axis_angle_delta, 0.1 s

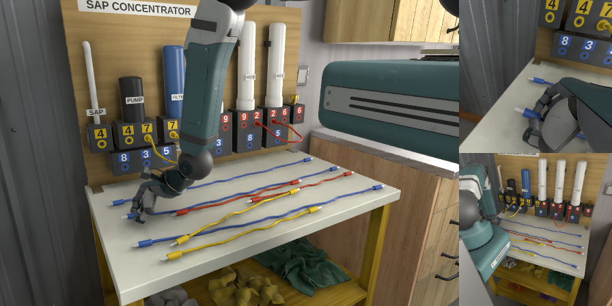R 550 345 7, 3 54 -84, 100 -8 -2, 1, tips 18 35 105, 20 58 107, 6 43 71. Camera -136 478 404, 82 -48 -32, -51 -86 1

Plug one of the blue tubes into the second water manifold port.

position: 0.1 -0.4 1.8; rotation: 0.47 0.54 -0.70 6.4; gripper: 0.0; thumb: 0.2 1.5 -0.9; index: 0.2 -1.5 -0.8; middle: 0.0 0.0 -0.2
